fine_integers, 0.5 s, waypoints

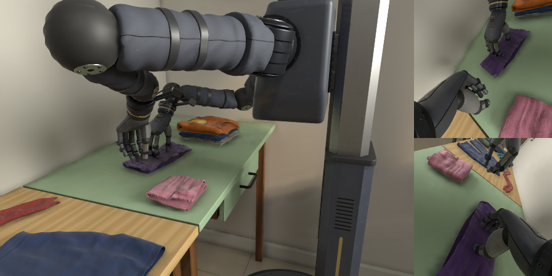R 484 -25 830, -1 0 -100, 13 99 0, 46, tips 15 16 124, 21 77 125, 4 77 125, -12 78 122, -27 79 109. L 415 181 903, -7 4 -100, -86 51 8, 10, tips 15 -34 125, 21 -60 126, 4 -59 125, -13 -59 122, -28 -62 109. Base. Camera -70 824 1201, 39 -87 -31, -92 -39 -4
48366,-2501,82958,-2103,-31295,0,4609,1476,1630,12436,2128,7742,12539,362,7736,12513,-1230,7790,12171,-2706,7938,10875,41455,18067,90285,15298,-26911,-1112,1001,1498,-3427,12474,2130,-5951,12552,371,-5904,12548,-1264,-5948,12195,-2796,-6227,10924,0,0,0

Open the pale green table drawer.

48362,-2573,81877,-2116,-31305,-8,4622,1487,1676,12457,2088,7706,12519,366,7686,12503,-1227,7808,12173,-2708,7955,10874,41470,18070,90290,15300,-26911,-1113,1000,1499,-3433,12474,2133,-5956,12551,409,-5980,12557,-1267,-5952,12199,-2796,-6222,10926,4,0,3
